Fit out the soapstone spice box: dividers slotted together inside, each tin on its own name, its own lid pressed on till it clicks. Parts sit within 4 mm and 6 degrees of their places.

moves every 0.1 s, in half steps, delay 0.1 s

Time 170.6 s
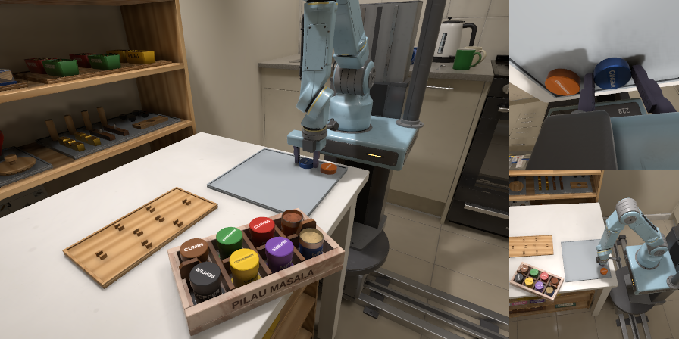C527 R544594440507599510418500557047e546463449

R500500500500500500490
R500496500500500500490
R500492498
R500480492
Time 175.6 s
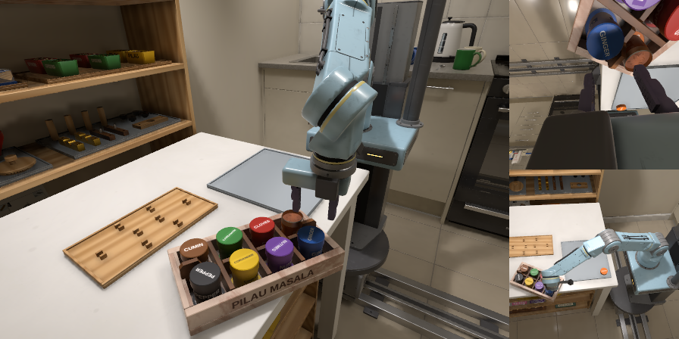C527 R533574354504599510410499544051e551489421

R528504596496536501500
R530512606499538502500
R533518617499542502500
R534520621497544503500
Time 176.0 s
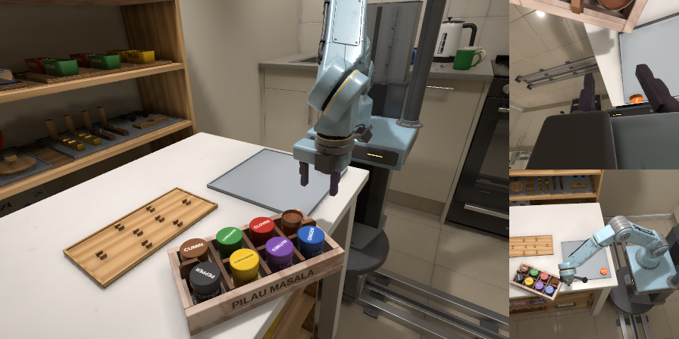C527 R539576375505600506425500566054e554472433

R536524627497546503500
R536528629499548504500
R538530629499546504500
R534528619499542504500
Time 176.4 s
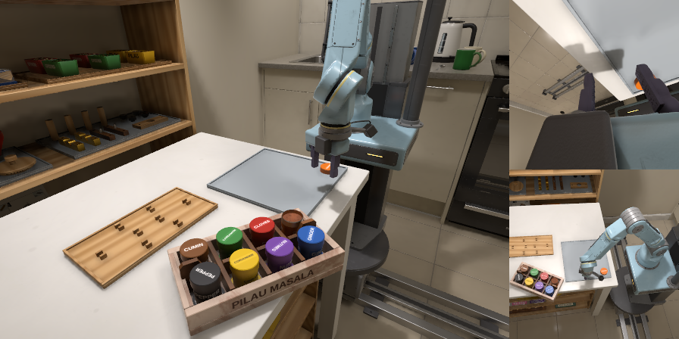C527 R547581403503600502453500588054e560461444

R528526602499536502500
R520518571500526502500
R513512544502516501500
R507506521500508500500
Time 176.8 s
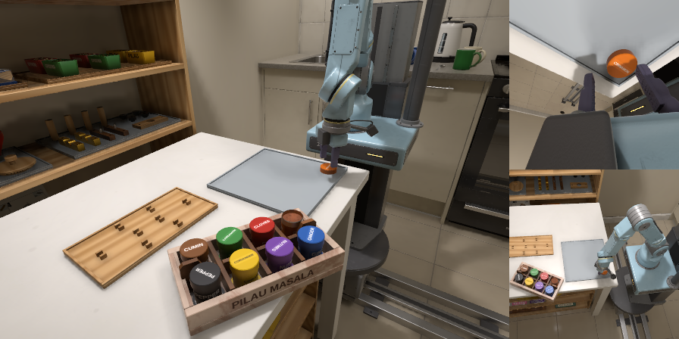C527 R553586424501600500478501598054e563457448

R502504508500502500500
R499502504
hold
hold
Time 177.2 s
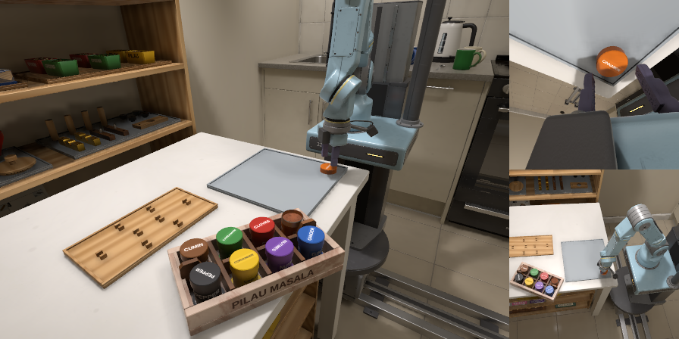C527 R554587427500600500481500598054e563457448

hold
hold
R500512500500502500500
R500524502
R500532502
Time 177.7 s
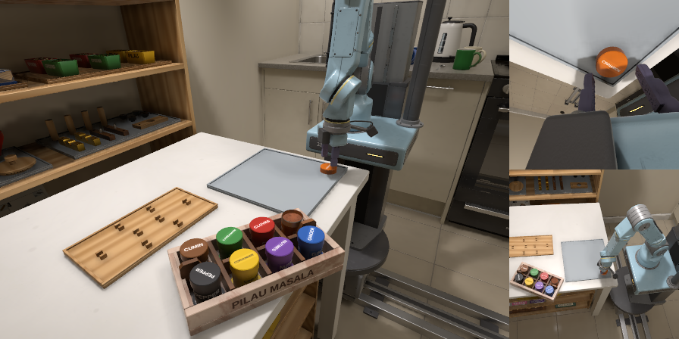C527 R554588428500600500482500598054e563458447

R500530502
R501522504
R499510504500500500460
R499504502500500500460
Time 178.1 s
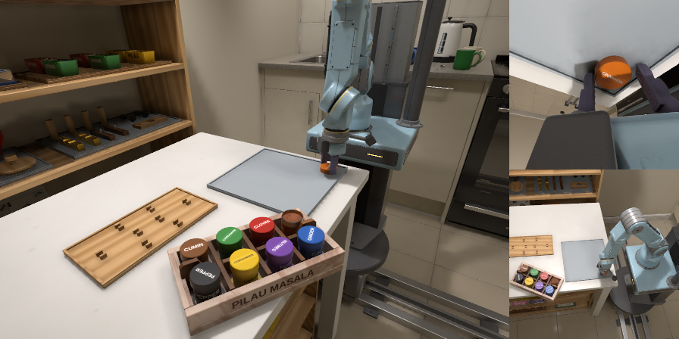C527 R554594428500600500482500598054e560462442

R500502500500500500460
R500500500500500502490
R500500500500500500490
R500498500500500500490
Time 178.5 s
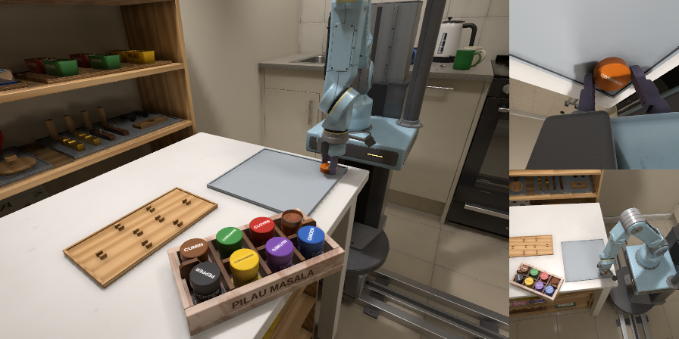C527 R554594429500600500482500598046e560463442

R500492498
R499480494
R492468483500504500500
R473458451500510500500
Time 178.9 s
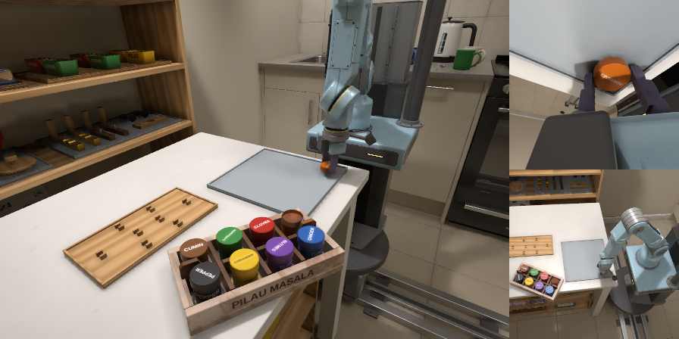C527 R553592428500600500482500598046e561461443

R457454418500518500500
R444460390500522500500
R437470380500524500500
R434478374500526500500
